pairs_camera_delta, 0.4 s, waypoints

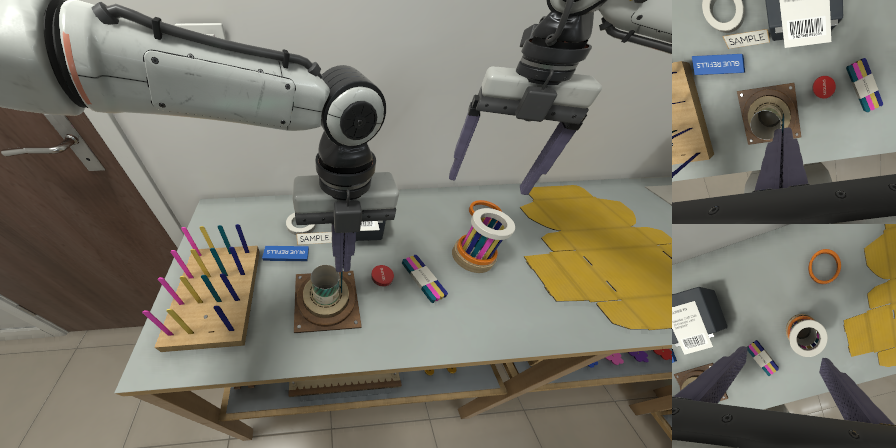R 273 -81 462, 0 70 71, 93 25 -25, 108. L 11 65 442, 0 70 72, 100 -6 5, 1. Base. Camera 1321, 0 -70 -72

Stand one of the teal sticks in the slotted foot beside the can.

L: position x=+0 y=+7 z=+7 grip=-1 | base forward=+0 left=+0 turn_left=+0.0
